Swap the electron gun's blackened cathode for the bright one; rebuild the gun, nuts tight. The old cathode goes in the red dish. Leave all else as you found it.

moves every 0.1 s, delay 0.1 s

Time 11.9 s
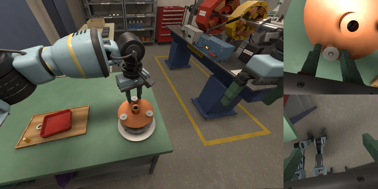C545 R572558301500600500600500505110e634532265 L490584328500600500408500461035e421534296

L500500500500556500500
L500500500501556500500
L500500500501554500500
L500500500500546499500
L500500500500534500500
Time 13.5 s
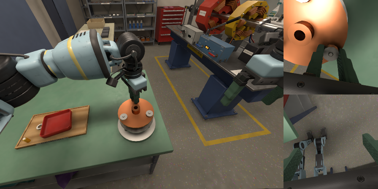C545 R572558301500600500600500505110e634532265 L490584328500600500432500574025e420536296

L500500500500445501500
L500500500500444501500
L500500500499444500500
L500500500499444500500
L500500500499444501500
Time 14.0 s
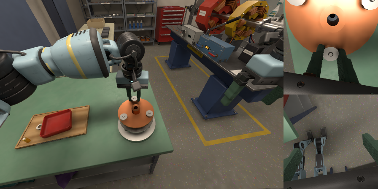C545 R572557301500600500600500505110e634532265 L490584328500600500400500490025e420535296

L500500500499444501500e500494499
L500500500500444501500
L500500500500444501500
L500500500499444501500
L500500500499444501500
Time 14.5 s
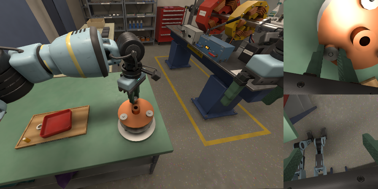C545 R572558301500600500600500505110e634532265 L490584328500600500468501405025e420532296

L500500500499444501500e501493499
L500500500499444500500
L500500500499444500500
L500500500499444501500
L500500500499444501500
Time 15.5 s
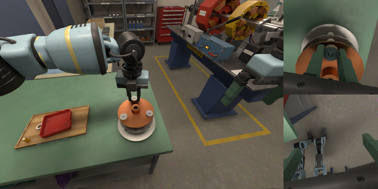C545 R572557301500600500600500505110e634531265 L490583328500600500600500509025e421526295

L500500500499444501500e502490498
L500500500499444501500
L500500500499444501500
L500500500499446501500
L500500500499455501500
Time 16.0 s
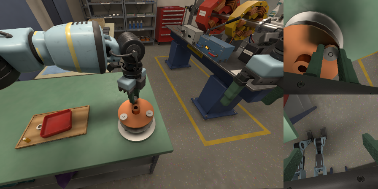C545 R572558301500600500600500505110e634532265 L490584328501600500543499590025e422523294

L500500500499466501510
L500500500499481500500
hold
L499500500500499500500
hold
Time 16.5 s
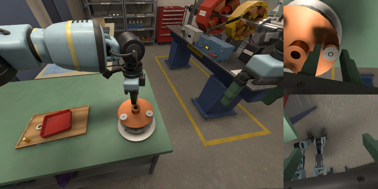C545 R572558301500600500600500505110e634532265 L490584328501600500503500600035e422521293

hold
hold
L500500500500523500500
L500500500500546500500
L500500501500555500500
L500500500500556500500e498506501
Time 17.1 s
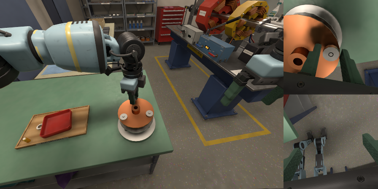C545 R572558301500600500600500505110e634532265 L490584328500600500535500594035e422522294

L500500500500556499500
L500500500501556499500
L500500500501556499500
L501500500500556500500
L500500500500556500500
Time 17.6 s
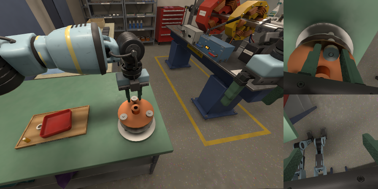C545 R572557301500600500600500505110e634532265 L490583328501600500598499517035e421526295

L501500500500556499500e501503501
L500500500501556499500
L500500500501556499500
L499501500500556500500
L500500500500556500500
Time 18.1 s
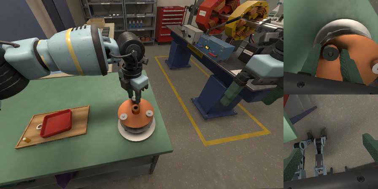C545 R572558301500600500600500505110e634532265 L490584328501600500565500424035e421529295

L501500500501556499500
L500500500501556499500
L500501500500556500500
L500500500500556500500e500501500
L500500500500556500500
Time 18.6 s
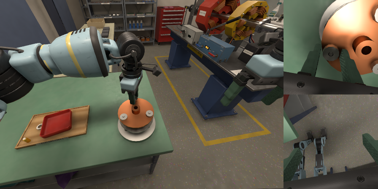C545 R572558301500600500600500505110e634532265 L490584328500600500467500406035e420533296

L500500500500556500500
L500500500500556499500
L500500500500556499500
L500500500501556499500
L500500500501556500500
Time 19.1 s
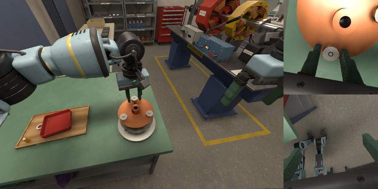C545 R572557301500600500600500505110e634532265 L490584328501600500400501492035e420535296

L500500500500556500500e501500500
L500500500500554500500
L500500500500545500500
L500501500500534500500
L501500500500519499500
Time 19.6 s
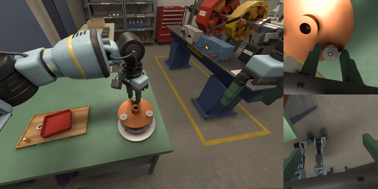C545 R572558301500600500600500505110e634532265 L490584328500600500429500571035e421536296

hold
L500500500500501500500
L500500500500500500465
hold
hold
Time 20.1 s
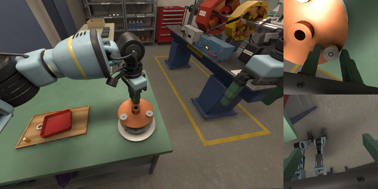C545 R572558301500600500600500505110e634532265 L490584328500600500443501582034e421537296

hold
hold
hold
L500500500500477501500
L500500500500454501500
L500500500500445501500
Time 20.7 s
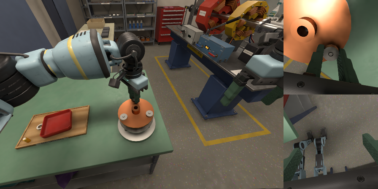C545 R572558301500600500600500505110e634532265 L490584328500600500426500567025e421537296

L500500500500444501500e499494499
L500500500500443501500
L500500500499444501500
L500500500499444501500
L500500500500444501500
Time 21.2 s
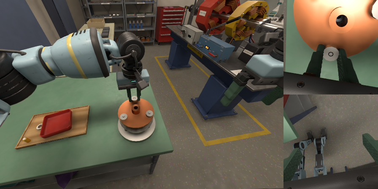C545 R572558301500600500600500505110e634532265 L490584328500600500405500470025e420535296

L500500500500444501500
L500500500499444501500e500494499
L500500500499444501500
L500500500499444501500
L501499500499444501500
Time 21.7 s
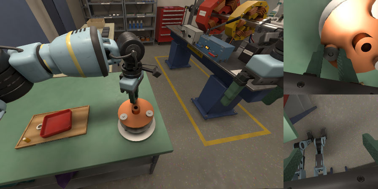C545 R572558301500600500600500505110e634532265 L490584328500600500478500402025e420532296

L501499500499444500500
L501500500499444500500e501492499
L500500500499444500500
L500500501499444500500
L500500501499444501500
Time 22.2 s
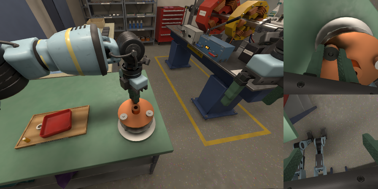C545 R572557301500600500600500505110e634531265 L490583328500600500580500440025e420528295

L500500501499444501500
L500500501500444500500
L500500501500444501500
L500500501500444501500e501491498
L500500501500443501500
